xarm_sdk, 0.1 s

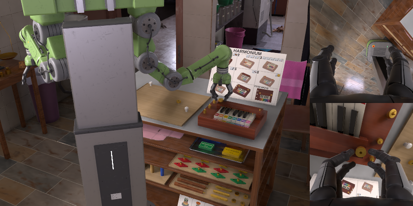R 200 -607 897, 6 -3 -100, 42 91 0, 32, tips 19 -24 147, 18 24 147, -18 24 147, -18 -24 147. L 398 348 1011, 0 0 -100, 0 -100 0, 126, tips 18 74 147, 18 -74 147, -18 -74 147, -18 74 147. Base. Camera -1388 -15 1715, 88 -13 -45, -16 -99 -4
right.set_servo_cartesian([199.9, -607.4, 896.7, -180.0, 3.9, 155.3])
right.set_gripper_position(215)
right.move_thumb(18.8, -23.8, 146.5)
right.move_index(18.4, 24.0, 146.7)
right.move_middle(-18.4, 24.0, 146.6)
right.move_ring(-18.4, -23.6, 146.6)
left.set_servo_cartesian([398.3, 348.4, 1011.2, -179.9, 0.1, 0.0])
left.set_gripper_position(850)
left.move_thumb(18.4, 74.0, 146.6)
left.move_index(18.4, -74.1, 146.5)
left.move_middle(-18.4, -74.1, 146.5)
left.move_ring(-18.4, 74.1, 146.5)
base.move(0.0, 0.0, 0.0)

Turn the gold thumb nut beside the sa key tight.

right.set_servo_cartesian([201.6, -599.6, 896.9, -180.0, 3.8, 184.3])
right.set_gripper_position(216)
right.move_index(18.4, 23.8, 146.7)
right.move_middle(-18.4, 24.1, 146.6)
right.move_ring(-18.4, -22.8, 145.7)
left.set_servo_cartesian([398.2, 348.3, 1011.2, -179.9, 0.1, 0.0])
base.move(0.1, -0.2, 0.0)
